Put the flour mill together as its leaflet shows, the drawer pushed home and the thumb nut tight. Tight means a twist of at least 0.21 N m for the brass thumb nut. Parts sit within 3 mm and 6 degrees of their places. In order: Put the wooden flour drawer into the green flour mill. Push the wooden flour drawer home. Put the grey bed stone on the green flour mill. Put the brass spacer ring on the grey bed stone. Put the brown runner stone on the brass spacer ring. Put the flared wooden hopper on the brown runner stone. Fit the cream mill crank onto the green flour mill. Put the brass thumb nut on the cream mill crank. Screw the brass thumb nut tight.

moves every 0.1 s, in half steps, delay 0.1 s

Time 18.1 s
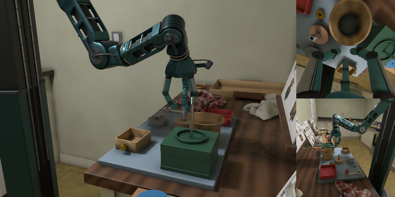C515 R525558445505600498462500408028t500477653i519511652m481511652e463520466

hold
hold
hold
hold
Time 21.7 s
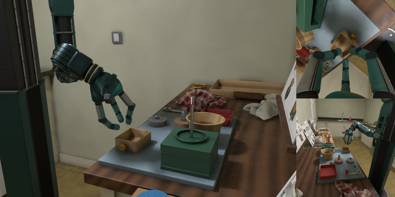C515 R477567432532592521409524534025t500479653i518510652m482511652e424534488

R476510492536508511500
R479512495536506511500
R482516497535504509500
R491522505525504507500
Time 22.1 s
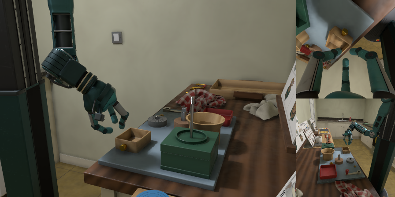C515 R473569431527586544410507543025t500479653i518510652m482510652e426533478

R501524513512502505500
R504516510504500502500
hold
hold
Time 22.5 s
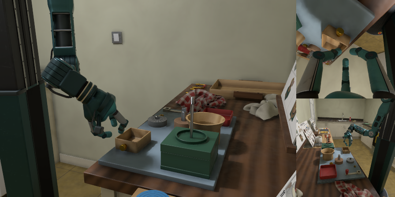C515 R472573433526582551410500544025t500479653i518510652m482510652e427533475

R504512504
R508526512
R510534518
R510534520
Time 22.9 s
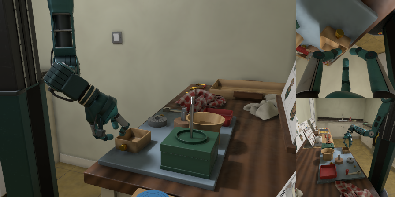C515 R473577434526582551410500544025t500479653i518510652m482510652e427533476

R509528519
R506520513
R502510506
R501504501
